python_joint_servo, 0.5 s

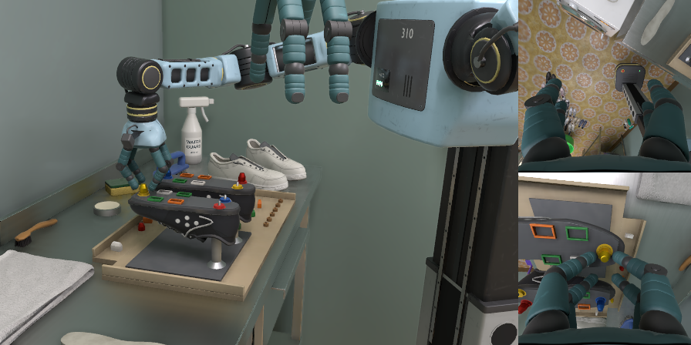R joints 69 34 -71 75 69 -96 60, 551 -217 1078, -3 -8 -100, 93 -38 0, 21, tips 18 -19 131, 19 18 131, -19 18 131, -19 -18 131. L joints -10 128 20 93 -52 93 -75, 430 389 1361, 0 0 -100, 0 -100 0, 112, tips 19 66 131, 19 -66 131, -19 -66 131, -19 66 131. Torso joints 889. Base. Camera 574 853 1413, -23 -93 -28, -97 23 3
right.servo_j([1.199, 0.593, -1.238, 1.316, 1.200, -1.675, 1.051])
right.gripper.move(0.021)
right.move_thumb(0.018, -0.019, 0.131)
right.move_index(0.019, 0.018, 0.131)
right.move_middle(-0.019, 0.018, 0.131)
right.move_ring(-0.019, -0.018, 0.131)
left.servo_j([-0.182, 2.239, 0.353, 1.628, -0.908, 1.631, -1.307])
left.gripper.move(0.112)
left.move_thumb(0.019, 0.066, 0.131)
left.move_index(0.019, -0.066, 0.131)
left.move_middle(-0.019, -0.066, 0.131)
left.move_ring(-0.019, 0.066, 0.131)
torso.move(0.889)
base.move(0.000, 0.000, 0.000)

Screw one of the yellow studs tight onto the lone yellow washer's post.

right.servo_j([1.243, 0.602, -1.320, 1.310, 1.213, -1.585, 0.314])
right.move_middle(-0.019, 0.019, 0.131)
right.move_ring(-0.019, -0.019, 0.131)
